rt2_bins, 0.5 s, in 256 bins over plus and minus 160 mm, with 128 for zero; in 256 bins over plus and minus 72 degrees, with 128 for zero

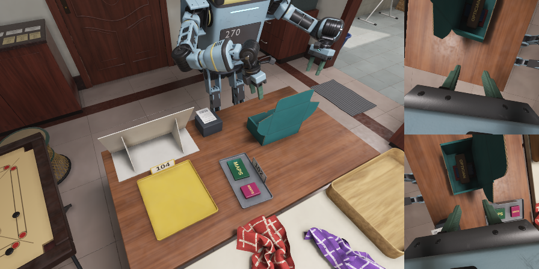R 545 -173 300, 12 26 -96, 99 0 12, 50. L 479 219 278, 13 -23 -96, -99 -8 -12, 50. Base. Camera 1210 -723 916, -63 26 -73, 40 92 -2

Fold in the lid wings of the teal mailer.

0 130 125 110 128 128 128 140 174 69 127 128 128 121 140 128 128 128
